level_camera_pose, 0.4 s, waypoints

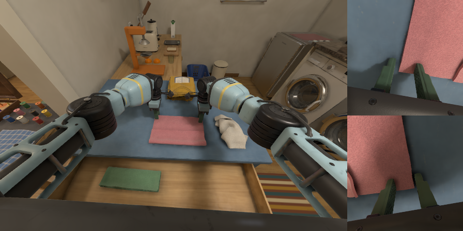R 152 518 445, -1 99 -12, 6 12 99, 33. L -96 515 469, 0 99 -11, -5 -11 -99, 33. Base. Head 3 48. Camera 1333, 0 74 67, 100 0 0
R538629361499599488506512599033 L476629367500599489495489401033 B500500500 E500500

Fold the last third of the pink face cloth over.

R538630361498599487506513599020 L476629366500599489495489401022
